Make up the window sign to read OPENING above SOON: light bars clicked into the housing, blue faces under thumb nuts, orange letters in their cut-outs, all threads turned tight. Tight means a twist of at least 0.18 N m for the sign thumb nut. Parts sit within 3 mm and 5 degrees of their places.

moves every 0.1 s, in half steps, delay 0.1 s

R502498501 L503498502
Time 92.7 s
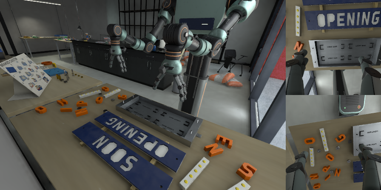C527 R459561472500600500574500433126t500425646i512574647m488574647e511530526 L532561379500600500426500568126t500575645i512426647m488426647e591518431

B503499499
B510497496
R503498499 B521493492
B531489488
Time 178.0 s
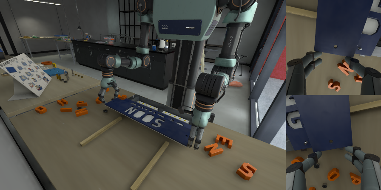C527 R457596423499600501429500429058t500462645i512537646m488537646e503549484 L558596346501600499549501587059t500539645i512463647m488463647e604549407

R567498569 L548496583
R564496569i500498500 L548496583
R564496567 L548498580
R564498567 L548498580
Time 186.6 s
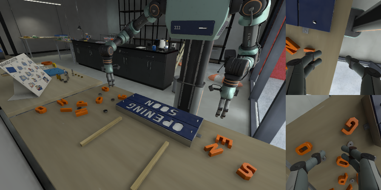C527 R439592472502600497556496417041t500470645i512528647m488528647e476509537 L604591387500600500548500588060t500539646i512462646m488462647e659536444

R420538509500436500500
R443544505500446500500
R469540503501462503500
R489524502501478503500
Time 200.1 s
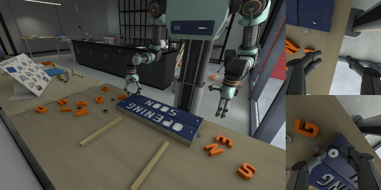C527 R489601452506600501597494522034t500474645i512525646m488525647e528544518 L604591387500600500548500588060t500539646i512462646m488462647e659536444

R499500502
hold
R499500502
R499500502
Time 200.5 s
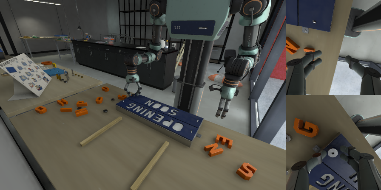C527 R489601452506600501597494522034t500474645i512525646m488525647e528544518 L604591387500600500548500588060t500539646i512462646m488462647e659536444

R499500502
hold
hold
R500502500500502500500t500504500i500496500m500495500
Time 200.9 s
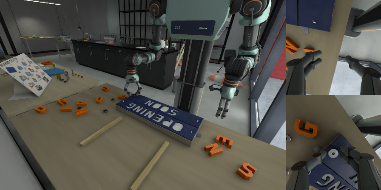C527 R489601452506600501597494522034t500474645i512525646m488525647e528544518 L605591387500600500548500588060t500539646i512462646m488462647e659536444

R502504501500504500500
Rt500505500i500496500m500495500
Rt500504500i500496500m500495500
R500500500500502500500t500502500i500496500m500495500
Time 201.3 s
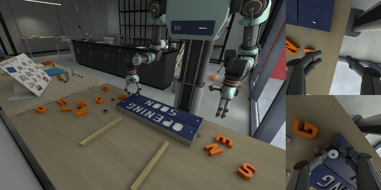C527 R489602452506600501598494520026t500478645i512521646m488520647e528544518 L605591387500600500548500588060t500539646i512462646m488462647e659536444

Rt500499500i500496500m500495500
Ri500496500m500498500
R502502501500502500500i500496500m500500499
R500502500500510500500i500496500
R500502500500520500500i500496500
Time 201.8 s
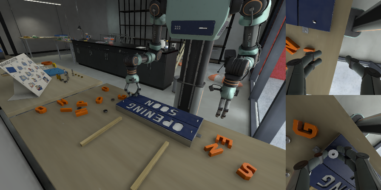C527 R489602452506600501598494519022t500477645i512516646m488517647e528544518 L605591387500600500548500588060t500539646i512462646m488462647e659536444

R500502500500534500500t500506499i500496499m500495499
R500502500500544500500t500519493i500487495m500485495
R500502500498556499500t500529486i500479489m500477490
R500500500498566499500t500530484i500476488m500476489
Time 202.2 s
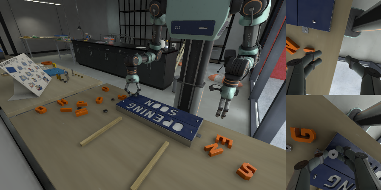C527 R489602452505600500600495497018t500480645i512514646m488516646e528544519 L605591387500600500548500588060t500539646i512462646m488462647e659536444

R500500500500578500500t500530484i500476488m500474488
R500500500500584500500
R498500499500566500500t500529485
R498498496500476500500i500480490m500473487
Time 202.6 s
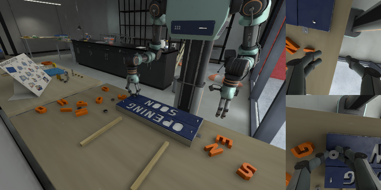C527 R489602452505600497584494446015t500481644i512511645m488516646e528543521 L605591387500600500548500588060t500539646i512462646m488462647e659536444

hold
Ri500485492m500472486
Ri500487494m500471486
R497498493
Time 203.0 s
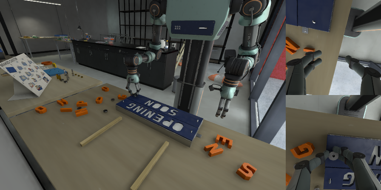C527 R489602453505600498588494454012t500482644i512506643m488517646e528543521 L605591387500600500548500587060t500539646i512462646m488462647e659536444

R497498493499508502500
R497498493499536502500
R496498495499558502500
R494498494499564502500i500490495m500470485
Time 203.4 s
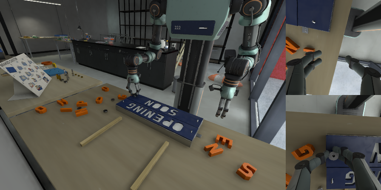C527 R489602453504600497582495443012t500482644i512505643m488517647e528543522 L605591387500600500548500587060t500539646i512462646m488462647e659536444

R494498494500562500500i500492496m500468484
R492498490497554501500i500498499m500465482
R489500491499542502500t500523487i500494496m500466483
R491500492499522502500
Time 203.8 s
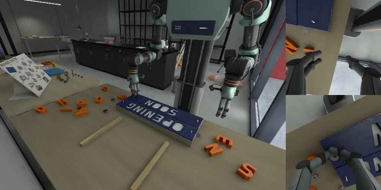C527 R490602453503600495546494411006t500485643i512496639m488520647e529542523 L605591387500600500548500588060t500539646i512462646m488462647e659536444

hold
Rt500524487i500499500m500465482
Ri500501501
R493498493500508500500
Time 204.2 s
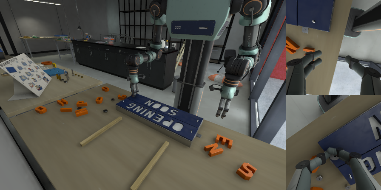C527 R490602453502600495541495409005t500485643i512494637m488520647e529542523 L605591387500600500548500588060t500539646i512462646m488462647e659536444

R493498493500526500500
R493498493499540502500
R494498494499542502500t500524488i500502502m500464481
R494498494499536502500
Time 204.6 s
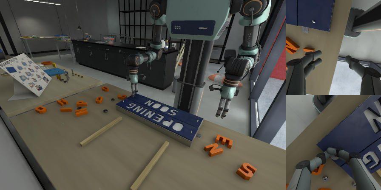C527 R489602453501600495518495402004t500485643i512493637m488520647e530542523 L605591387500600500548500588060t500539646i512462646m488462647e659536444

Rt500525487i500502502m500462480
hold
hold
R496498495500520500500
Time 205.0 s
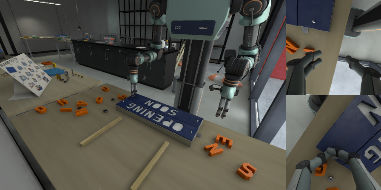C527 R489602453500600495510495401004t500485643i512492637m488520647e531542523 L605591387500600500548500588060t500539646i512462646m488462647e659536444

R496498495500540500500i500504503m500462479
R497498493499544502500
R497498493499538502500
R497498493500524500500
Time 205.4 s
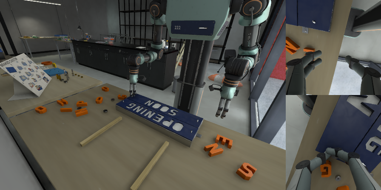C527 R489602453499600495482495402002t500486643i512490636m488519647e532542523 L605591387500600500548500587060t500539646i512462646m488462647e659536444

Ri500506505m500462479
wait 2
Rt500513495i500504503m500479492
R497498493499498502500t500501500i500501500m500500501
Rt500499500i500502500m500502500
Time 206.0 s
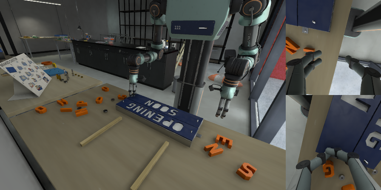C527 R489602453499600495478495403002t500485643i512490637m488519647e532543522 L605591387500600500548500588060t500539646i512462646m488462647e659536444

R496498492t500498499i500504500m500503499
Rt500497499i500506501m500503499
Rt500492501i500520506m500507500
Ri500529509m500507500
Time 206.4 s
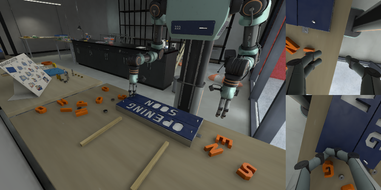C527 R489603452498600495478495403006t500482643i512489635m488522647e532543522 L605591387500600500548500588060t500539646i512462646m488462647e659536444

R496494492t500494502i500543512m500503500
R494494487t500494502i500548512
R491492482t500494502i500550511
R490492476t500495502i500556510m500497500
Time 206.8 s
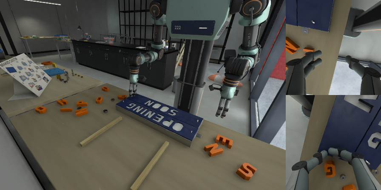C527 R490602454499600496478496402021t500475645i512499636m488529647e532542523 L605591388500600500548500587060t500539646i512462646m488462647e659536444

R490494476497502501500i500558508m500496499
R497506491500518500500t500501500i500534503
R499500497500538500500i500490501
R502498504500562500500i500475501
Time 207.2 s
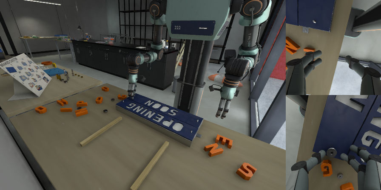C527 R488602450498600495473494404051t500471646i512553646m488526646e532543521 L604592386500600500548500588060t500539646i512462646m488462647e659536444

R502498504500582500500i500475500
R502498501500588500500
R501498498500584500500
R500500500500560500500
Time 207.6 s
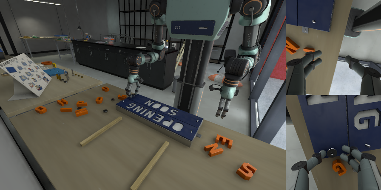C527 R488601451496600497426495433037t500473646i512528647m488525646e534544519 L605591387500600500548500588060t500539646i512462646m488462647e659536444

R500500500500540500500
R500500500500520500500
hold
hold
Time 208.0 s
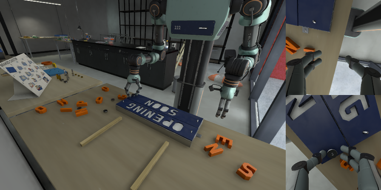C527 R488602451495600499408495460036t500473646i512526647m488525646e536544517 L605591387500600500548500588060t500539646i512462646m488462647e659536444

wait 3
R500498500
hold
R501498498
hold
